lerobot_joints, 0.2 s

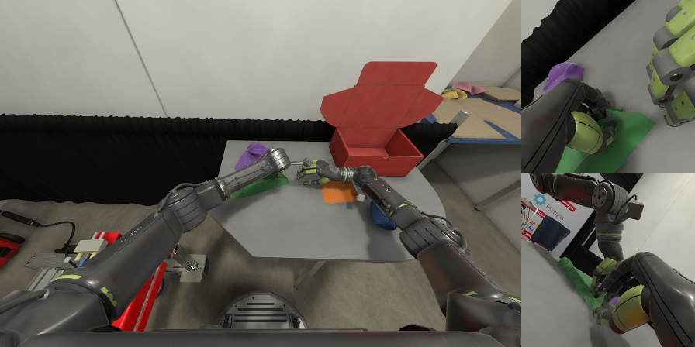R joints 45 33 -48 45 -33 77 73, 546 -171 827, 13 76 -64, 11 63 77, 31, tips 15 24 124, 21 70 125, 4 70 125, -13 70 122, -28 72 109. L joints 59 -3 -69 61 20 -73 63, 591 -70 793, 0 0 -100, -100 -1 0, 6, tips 17 -43 118, 21 -62 122, 4 -67 123, -13 -69 121, -28 -71 110. Torso joints 393. Base. Head 0 48. Camera 102 -2 1360, 67 0 -74, 0 -100 0
{"right_j1.pos": 45.4, "right_j2.pos": 33.5, "right_j3.pos": -48.4, "right_j4.pos": 44.6, "right_j5.pos": -33.4, "right_j6.pos": 77.0, "right_j7.pos": 73.4, "right_grip.pos": 32, "right_thumb_x.pos": 15.1, "right_thumb_y.pos": 23.8, "right_thumb_z.pos": 124.2, "right_index_x.pos": 20.9, "right_index_y.pos": 69.9, "right_index_z.pos": 125.1, "right_middle_x.pos": 4.0, "right_middle_y.pos": 69.7, "right_middle_z.pos": 125.1, "right_ring_x.pos": -12.7, "right_ring_y.pos": 70.0, "right_ring_z.pos": 121.9, "right_little_x.pos": -27.5, "right_little_y.pos": 72.3, "right_little_z.pos": 109.2, "left_j1.pos": 58.7, "left_j2.pos": -2.9, "left_j3.pos": -69.3, "left_j4.pos": 60.9, "left_j5.pos": 20.2, "left_j6.pos": -72.8, "left_j7.pos": 62.5, "left_grip.pos": 7, "left_thumb_x.pos": 16.8, "left_thumb_y.pos": -43.2, "left_thumb_z.pos": 118.2, "left_index_x.pos": 20.7, "left_index_y.pos": -61.9, "left_index_z.pos": 122.5, "left_middle_x.pos": 4.1, "left_middle_y.pos": -67.3, "left_middle_z.pos": 122.9, "left_ring_x.pos": -12.7, "left_ring_y.pos": -68.8, "left_ring_z.pos": 121.4, "left_little_x.pos": -28.0, "left_little_y.pos": -70.6, "left_little_z.pos": 109.6, "t1.pos": 393.1, "forward.pos": 0.0, "left.pos": 0.0, "turn_left.pos": 0.0, "pan.pos": -0.1, "tilt.pos": 47.9}

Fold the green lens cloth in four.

{"right_j1.pos": 45.4, "right_j2.pos": 33.5, "right_j3.pos": -48.4, "right_j4.pos": 44.5, "right_j5.pos": -33.4, "right_j6.pos": 77.1, "right_j7.pos": 73.4, "right_grip.pos": 32, "right_thumb_x.pos": 15.3, "right_thumb_y.pos": 24.0, "right_thumb_z.pos": 124.2, "right_index_x.pos": 20.9, "right_index_y.pos": 69.8, "right_index_z.pos": 125.1, "right_middle_x.pos": 4.0, "right_middle_y.pos": 69.4, "right_middle_z.pos": 125.4, "right_ring_x.pos": -12.7, "right_ring_y.pos": 70.0, "right_ring_z.pos": 122.0, "right_little_x.pos": -27.5, "right_little_y.pos": 72.1, "right_little_z.pos": 109.2, "left_j1.pos": 58.7, "left_j2.pos": -3.3, "left_j3.pos": -69.3, "left_j4.pos": 59.7, "left_j5.pos": 20.3, "left_j6.pos": -72.1, "left_j7.pos": 62.2, "left_grip.pos": 0, "left_thumb_x.pos": 17.1, "left_thumb_y.pos": -48.1, "left_thumb_z.pos": 117.5, "left_index_x.pos": 20.7, "left_index_y.pos": -55.7, "left_index_z.pos": 121.6, "left_middle_x.pos": 4.0, "left_middle_y.pos": -63.8, "left_middle_z.pos": 123.0, "left_ring_x.pos": -12.7, "left_ring_y.pos": -63.8, "left_ring_z.pos": 121.4, "left_little_x.pos": -27.0, "left_little_y.pos": -65.6, "left_little_z.pos": 109.6, "t1.pos": 393.1, "forward.pos": 0.0, "left.pos": -0.1, "turn_left.pos": 0.0, "pan.pos": -0.1, "tilt.pos": 47.9}
